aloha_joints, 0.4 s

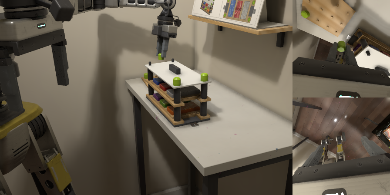R joints 114 56 -93 122 -69 97 -114, 348 -205 295, 0 0 -100, 0 -100 0, 110. L joints 76 96 -83 76 -80 93 -145, 278 605 156, -11 -16 -98, 82 -57 0, 23. Torso joints 452. Base. Camera 701 -591 465, -36 86 -37, 93 37 -5
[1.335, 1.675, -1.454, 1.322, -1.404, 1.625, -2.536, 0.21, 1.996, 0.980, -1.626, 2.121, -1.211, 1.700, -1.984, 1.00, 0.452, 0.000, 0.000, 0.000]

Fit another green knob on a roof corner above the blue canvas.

[1.392, 1.539, -1.337, 1.343, -1.445, 1.766, -2.357, 0.12, 1.997, 0.980, -1.625, 2.121, -1.211, 1.700, -1.984, 1.00, 0.452, 0.000, 0.000, 0.000]
